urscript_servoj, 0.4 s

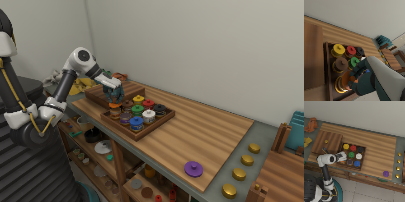R joints -7 12 137 -21 -108 50, 311 -341 111, 0 0 -100, 55 -83 0, 10, tips 15 33 124, 23 58 125, 6 57 125, -10 43 56, -22 42 51. Torso joints 352. Base. Camera -217 -825 456, 78 43 -45, 47 -88 -3
servoj([-0.1214, 0.2057, 2.3994, -0.3623, -1.8793, 0.8749])
rq_move(229)
set_thumb([0.015, 0.033, 0.124])
set_index([0.023, 0.058, 0.125])
set_middle([0.006, 0.057, 0.125])
set_ring([-0.010, 0.043, 0.056])
set_little([-0.022, 0.042, 0.051])
set_torso([0.352])
set_base([0.000, 0.000, 0.0000])

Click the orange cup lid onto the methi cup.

servoj([-0.1541, 0.1843, 2.3853, -0.3806, -1.8319, 0.8812])
rq_move(255)
set_thumb([0.015, 0.046, 0.120])
set_index([0.022, 0.052, 0.123])
set_middle([0.006, 0.050, 0.122])
set_ring([-0.011, 0.043, 0.056])
